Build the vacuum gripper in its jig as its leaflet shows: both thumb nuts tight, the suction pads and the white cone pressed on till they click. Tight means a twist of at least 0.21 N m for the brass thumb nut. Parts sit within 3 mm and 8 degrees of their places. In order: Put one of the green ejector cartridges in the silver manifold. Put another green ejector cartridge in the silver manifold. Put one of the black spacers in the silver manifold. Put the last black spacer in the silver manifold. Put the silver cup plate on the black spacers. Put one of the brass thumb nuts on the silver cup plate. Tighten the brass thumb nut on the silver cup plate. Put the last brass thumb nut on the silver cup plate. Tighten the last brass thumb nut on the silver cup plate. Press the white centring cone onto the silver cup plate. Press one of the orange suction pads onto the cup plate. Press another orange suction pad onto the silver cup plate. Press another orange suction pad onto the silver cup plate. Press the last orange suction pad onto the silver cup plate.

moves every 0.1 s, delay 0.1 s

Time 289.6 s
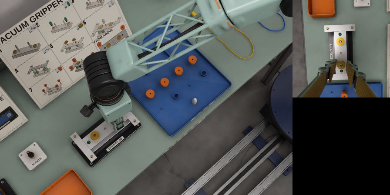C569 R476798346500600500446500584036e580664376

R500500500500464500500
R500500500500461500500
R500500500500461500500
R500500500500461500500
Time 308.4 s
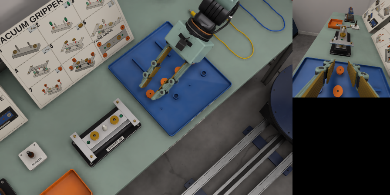C569 R507805375444567451435500576046e593637416

hold
hold
R499507500
R499515499
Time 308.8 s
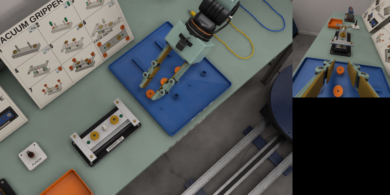C569 R507805375444567452435500576046e593637416

R499519499
R500516500
R500510501
hold
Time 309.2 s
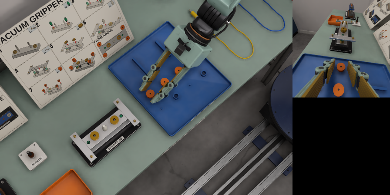C569 R506813375444567451435500576046e589642416

R501500500
hold
R500500500500500500460
R500500500500500500460
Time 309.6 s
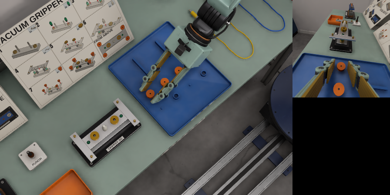C569 R507813375444567452435500576046e588643416

R500500500500500500460
R500500500500500500460
R500500500500500500471
hold
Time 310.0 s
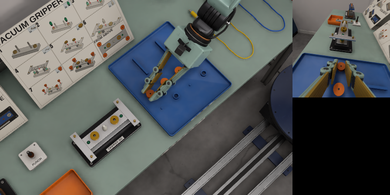C569 R507813375444567451435500576026e588643416

hold
hold
R500489500
R500475500
R500461500
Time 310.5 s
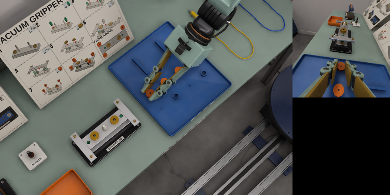C569 R507810375443567451435500576026e589642416

R498454499
R492452495
R484456489
R472472480
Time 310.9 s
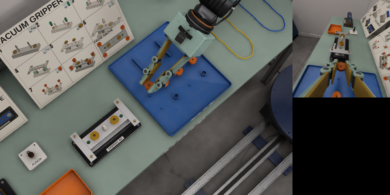C569 R504790373444567452435500576026e602628415

R461486474
R456497470
R456499470
R457499470
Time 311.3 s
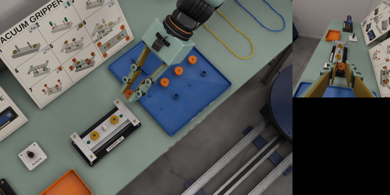C569 R488785362446568451434501575026e601628409

R456500469
R457500469
R456500470
R456500470
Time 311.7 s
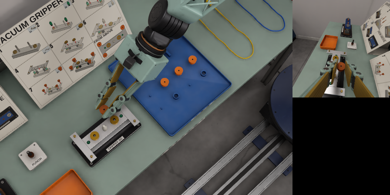C569 R468785349446569452434501575026e594637401

R457501470
R460504471
R465508475
R478515485
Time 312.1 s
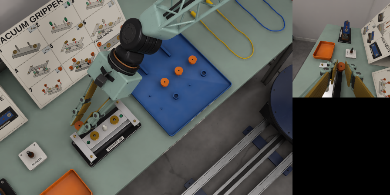C569 R451786337446569452434501575026e586649394

R491518494
R498512498
hold
hold
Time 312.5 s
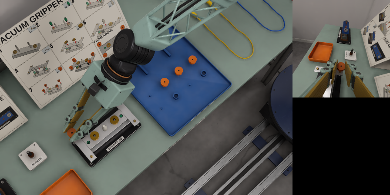C569 R446792334444567451435500576026e581656391

R501501500
R500502499
R500505500
R500509500
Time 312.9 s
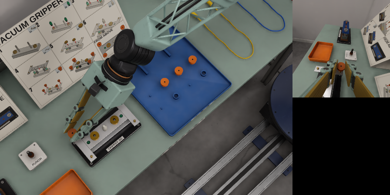C569 R446792334444567452435500576026e581656391

R500510500
R500510500
R501510500
R500511500
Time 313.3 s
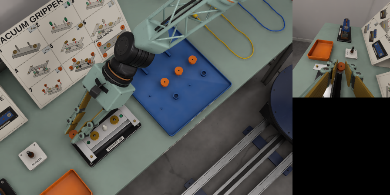C569 R446796334444567451435500576026e579659391

R501511500
hold
hold
R501504500
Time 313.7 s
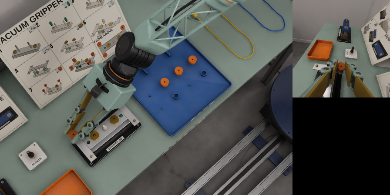C569 R446797334443566451435500576026e579659391

R500499500
R500498500
hold
hold
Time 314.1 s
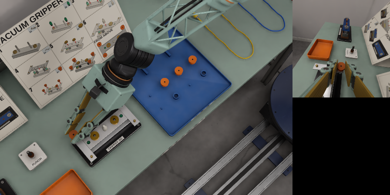C569 R447797334444567452435500576026e579659391

R500498500500500500511
hold
hold
hold
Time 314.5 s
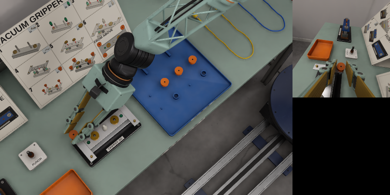C569 R446796334444567452435500576037e579659391

hold
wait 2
R501489500500500500509
R504478502
R517474512
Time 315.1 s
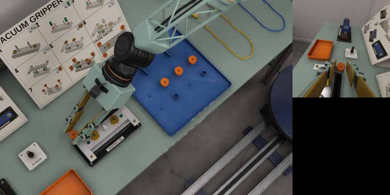C569 R446795334444567452435500576037e580658391

R530481522
R539488528
R543497530
R544502531
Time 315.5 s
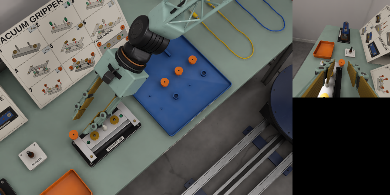C569 R458785342443566452435499576046e588645396

R545502531
R545502531
R545502531
R545504531
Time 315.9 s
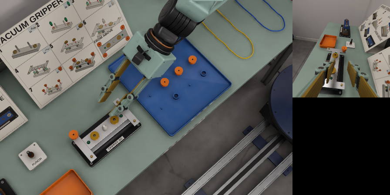C569 R477785356442566452436499576046e596634404

R544505530
R543510530
R543515530
R543519530
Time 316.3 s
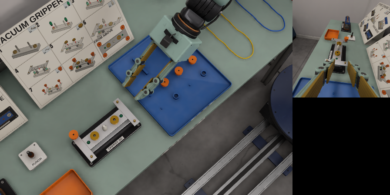C569 R496787370442566452436499576046e602628412

R541520528500498497500
R538524526
R532529522
R520529513
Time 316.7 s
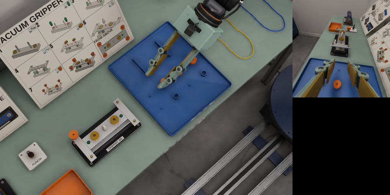C569 R514795382443567452435499576046e602628421

R508525506
R502515501
R501505500501500499500
hold
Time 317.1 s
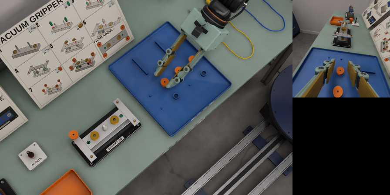C569 R519805386444567451434500575046e596634425

R500500500
hold
hold
R500507500
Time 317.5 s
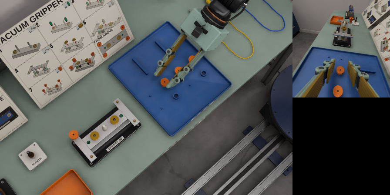C569 R519805386444568452434500576046e596634424

R499515500
R499519500
R500517500
R500509500
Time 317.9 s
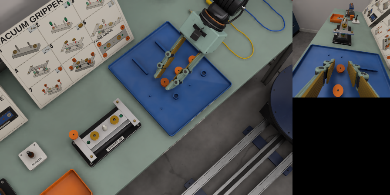C569 R519810386445568452434500575046e593638425

R500503500
hold
hold
R500500500500500500460
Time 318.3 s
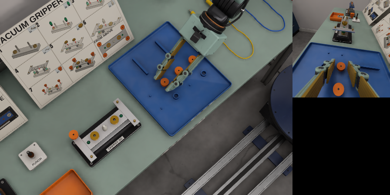C569 R519813386444568452434500576046e591640425

R500500500500500500460
R500500500500500500460
hold
R500500500500500500464
hold
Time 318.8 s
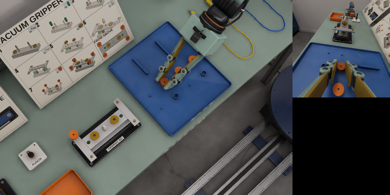C569 R519813386444568452434500576026e591640425

hold
hold
R500490500
R500477500
R501464500
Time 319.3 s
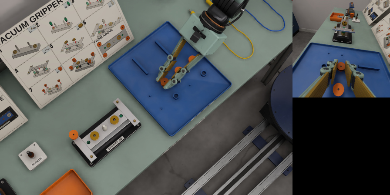C569 R519811386444567452435500576026e592639425

R499456499
R496453494
R490455489
R480469478
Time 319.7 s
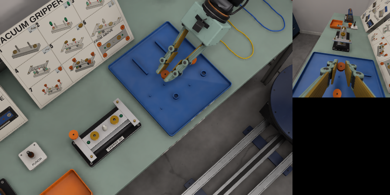C569 R519793385444568452435500576026e605625423

R472484468
R467495462
R467498462
R468500462
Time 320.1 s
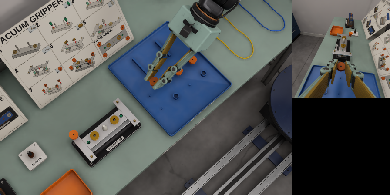C569 R507784372446569452434501575026e609622414

R467501462
R468500462
R468500462
R467500461
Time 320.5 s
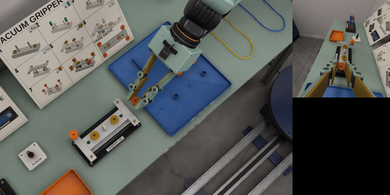C569 R493784356446569452434501575026e603627404

R467501461
R467501462
R467500462
R467499461
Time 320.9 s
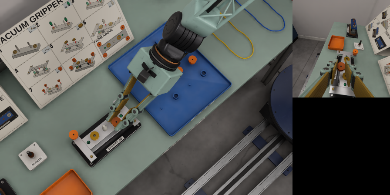C569 R479785339446569452434500575026e598634394

R468501462
R470505465
R475510471
R484515482
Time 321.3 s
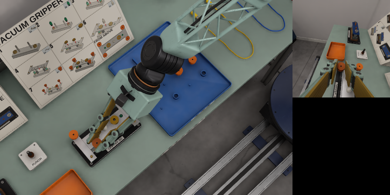C569 R465785323446569452434500575026e592643384

R493517493
R499513500
hold
hold
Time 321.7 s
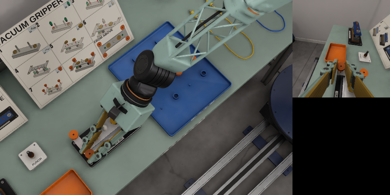C569 R460791318444568452434500576026e588650381

hold
hold
hold
R500504499
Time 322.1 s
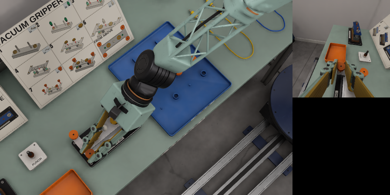C569 R461792318444568452434500575026e588650381

R500509499
R500511499
R500510500
R500511500
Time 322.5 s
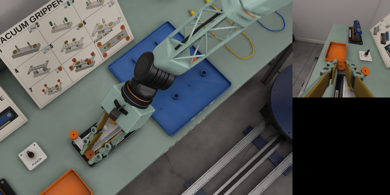C569 R461795318444568452434500575026e586652380

R500513500
R500510501
hold
R500509500
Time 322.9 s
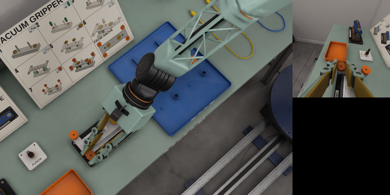C569 R461796318443566451434500575026e585653380

hold
R500508500
R500503500
R500498500
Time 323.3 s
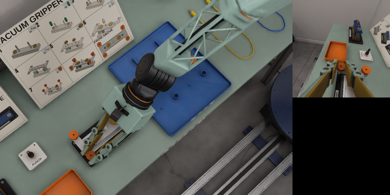C569 R461796318444567451434500575026e585653380

hold
R500498500
hold
hold
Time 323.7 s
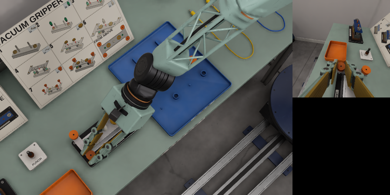C569 R461796318445568452434500576026e586653380

R500498500500500500511
hold
hold
hold
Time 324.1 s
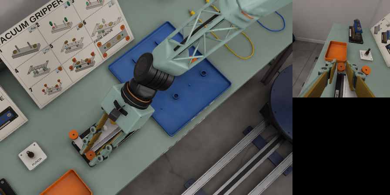C569 R461796318445568451434501575037e586653380

hold
hold
R501489501500500500509
R503479503
R512475513
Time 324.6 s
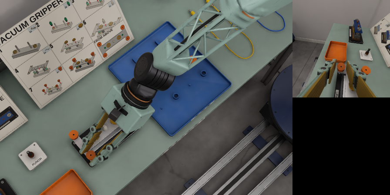C569 R461794318445568451434500575038e587651381

R521480524
R529487533
R533496536
R534502537
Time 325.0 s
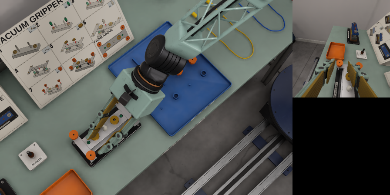C569 R469785327444567452435500576046e594640387

R535502538501499498500
R534501537
R534502537
R535503538
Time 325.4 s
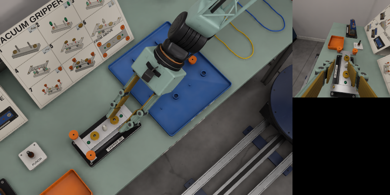C569 R484785344444567452435499576046e599632396

R535502538
R534505537
R534508536501499497500
R534510536
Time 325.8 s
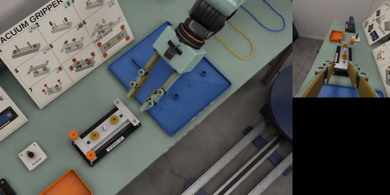C569 R499786360444567452435500576046e604626406

R534512537
R533513537
R532513536501500498500
R533513536
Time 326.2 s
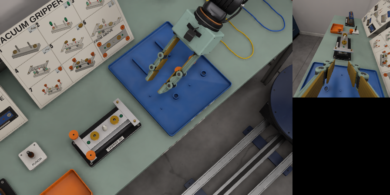C569 R514790376444568452435500576046e606623417

R533514536
R529519533
R525525527
R515526516501499498500
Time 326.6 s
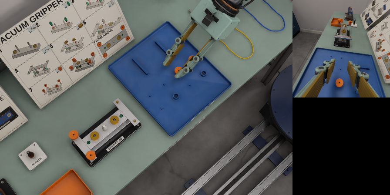C569 R528796392444569453435500576046e606624428

R506522507
R501513501
hold
hold
